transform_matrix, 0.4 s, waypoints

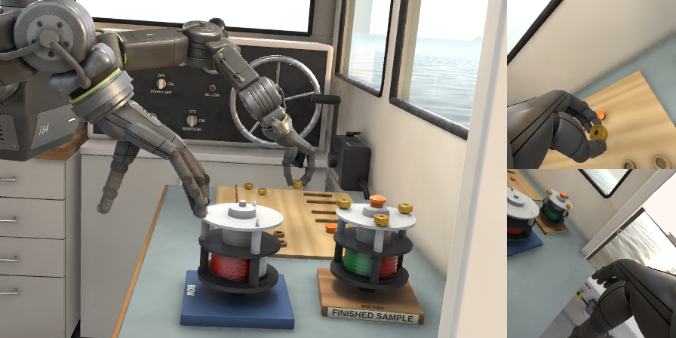R 423 -439 269, 0 0 -100, 94 34 0, 81, tips 13 -10 103, 18 89 104, 3 90 105, -11 90 102, -24 88 86. L 560 241 143, 0 0 -100, -86 -51 0, 17, tips 13 -22 104, 21 -52 106, 6 -50 105, -8 -35 48, -18 -34 43. Base. Camera 596 -1068 467, -10 97 -23, 99 12 7
right matrix: -0.339 0.941 -0.002 0.423 0.941 0.339 0.004 -0.439 0.005 0.000 -1.000 0.269; gripper: 0.081; thumb: 0.013 -0.010 0.103; index: 0.018 0.089 0.104; middle: 0.003 0.090 0.105; ring: -0.011 0.090 0.102; little: -0.024 0.088 0.086
left matrix: 0.507 -0.862 0.000 0.560 -0.862 -0.507 -0.001 0.241 0.001 0.001 -1.000 0.143; gripper: 0.017; thumb: 0.013 -0.022 0.104; index: 0.021 -0.052 0.106; middle: 0.006 -0.050 0.105; ring: -0.008 -0.035 0.048; little: -0.018 -0.034 0.043
base: 0.000 0.000 0.000

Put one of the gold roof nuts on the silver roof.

right matrix: -0.339 0.941 -0.002 0.423 0.941 0.339 0.005 -0.440 0.006 0.000 -1.000 0.269
left matrix: 0.405 -0.915 0.003 0.592 -0.915 -0.405 -0.003 0.127 0.004 -0.001 -1.000 0.184; gripper: 0.002; thumb: 0.014 -0.033 0.101; index: 0.019 -0.045 0.104; middle: 0.005 -0.047 0.103; little: -0.018 -0.035 0.042
